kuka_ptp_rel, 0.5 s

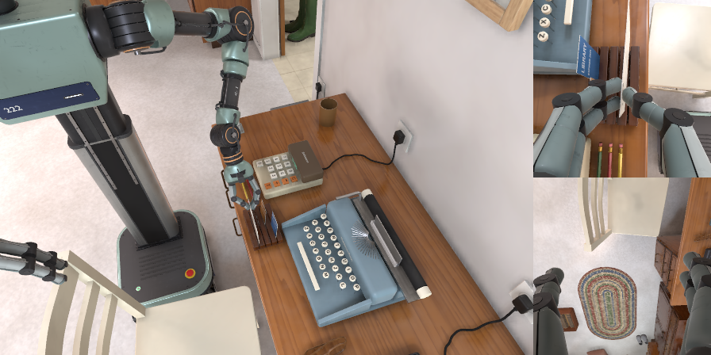R joints 106 -23 4 7 -109 -65, 628 16 592, 0 0 -100, 0 100 0, 126, tips 0 -75 146, 12 74 147, -12 74 147. L joints -57 55 118 -6 -33 146, 281 423 113, 54 10 -83, 0 -99 -12, 0, tips 0 8 145, 12 -7 147, -12 -6 147. Torso joints 842. Camera 932 340 1068, -61 14 -78, 28 96 -5

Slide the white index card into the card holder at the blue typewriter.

R: PTP_REL {A1 0.27, A2 -0.02, A3 -0.42, A4 0.09, A5 0.19, A6 0.00}
L: PTP_REL {A1 19.59, A2 -3.58, A3 -3.51, A4 22.49, A5 -10.04, A6 -23.55}
